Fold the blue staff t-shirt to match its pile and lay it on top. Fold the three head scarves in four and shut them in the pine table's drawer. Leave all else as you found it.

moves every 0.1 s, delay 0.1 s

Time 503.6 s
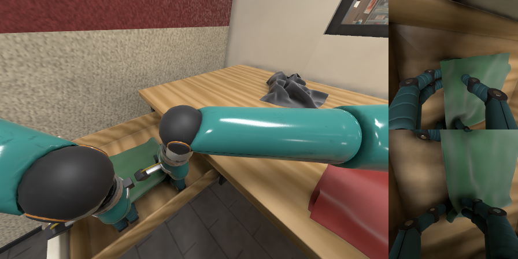C541 R483587305476594525441465573029t500477645i512523646m488523646e570523275 L457587285478594526441466573028t500524646i512478645m488479645e407493266 E492540

Li500488504m500487504
Rt500495501 Li500487504
Lm500486503
Rt500494501 Lm500486503
Li500486503m500486503
Rt500494502
R502502499498500499500 L502504496498500498500m500485503
R504502498496500496500t500494502 L503503494496501496500i500485503
R505497496493500494500 L504498494494501495500
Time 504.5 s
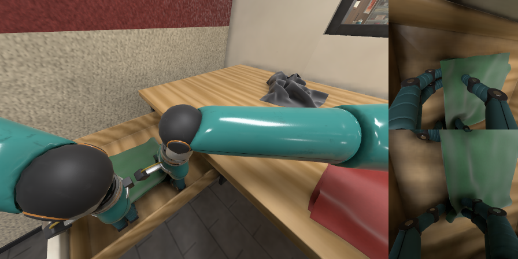C541 R483587305476594524441466574029t500477645i512523646m488523646e570523275 L457586284479594525441467574029t500524646i512478647m488477646e406492266 E492540

R505490496492500494500 L504493494493500494500
R503484497494500495500t500499500 L503487496494500495500i500492501
R501481498496500497500t500503499 L502482498496500497500i500505499m500506499
R501481498t500504498 L501481498498500498500i500511498m500511498
R501482500 L501481499i500511498m500511498
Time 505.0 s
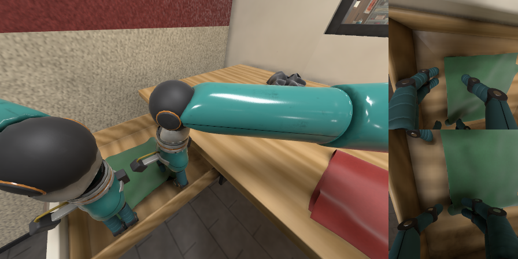C541 R485581302485598513439480577034t500472647i512523646m488523646e567519279 L459581281488598516439480577042t500524646i512466649m488465649e402487266 E492540

R500482500 L500482500500500500500m500507498
R500482500t500501500 L499482500
R500482500501500500500 L500482500501500501500
R499482500 L500482501m500501500
R500482500 L500482500
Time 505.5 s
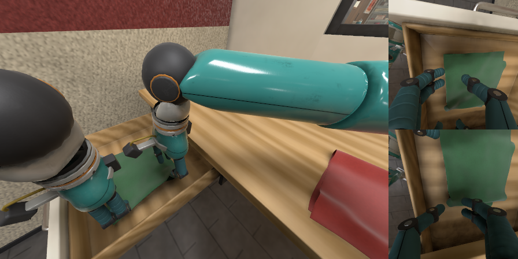C541 R485570302485598513439480577030t500476645i512523646m488523646e568515281 L459570281488598516439480577031t500524646i512476647m488476646e400480266 E492540

R500482501500500501500 L500482500500500501500
R500482501 L499482501
R499482501501500500500 L499481501501500500500
R499482501501500500500 L499481501501500500500
R498482501 L499482501500500501500
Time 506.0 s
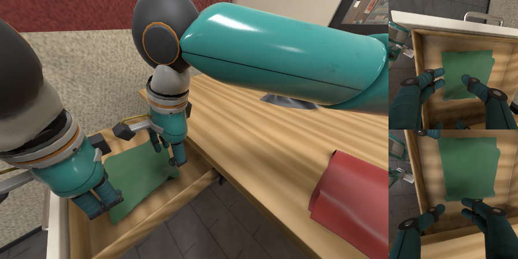C541 R485560303484598515439478576030t500476645i512523646m488523646e568512284 L459560282487598518439478576030t500524646i512476647m488477646e398473266 E492540

R499482502501500501500 L499482502500500501500
R498482502 L499482502501500501500
R499487501 L498486502
R498491501 L498491501
R499495501 L499495501
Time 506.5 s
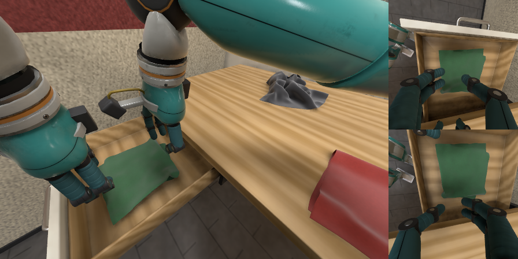C541 R484550304483597516439477576030t500476645i512523646m488523646e567508286 L458550282485597519440476576030t500524646i512476647m488477646e397467266 E492540

hold
hold
E499500
E486502
E458506
E425510
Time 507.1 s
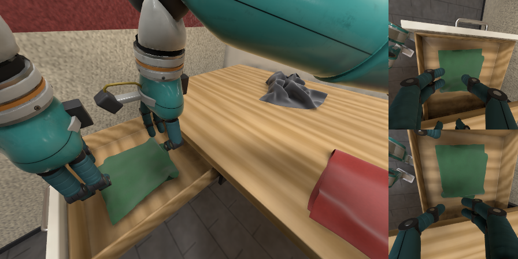C541 R481549303482597515437477574030t500476645i512523646m488523646e565508289 L456549281485597518437476574030t500524646i512476647m488477646e395466262 E490540

E399513
E388515
E397514
E423510
hold
